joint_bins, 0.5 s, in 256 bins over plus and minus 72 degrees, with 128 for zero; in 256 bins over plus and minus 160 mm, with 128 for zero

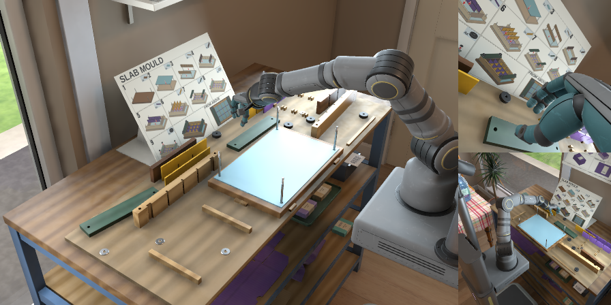R joints -55 34 -50 97 -20 23 61, 599 72 132, 19 -9 -98, 88 -42 21, 28, tips 13 19 104, 18 59 105, 4 60 105. Torso joints 541. Base. Camera -132 1124 879, 49 -67 -56, -81 -59 -1

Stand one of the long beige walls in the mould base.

107 146 121 120 124 118 143 89 128 128 128 128 128 128 128 128 128 128 128 128 128
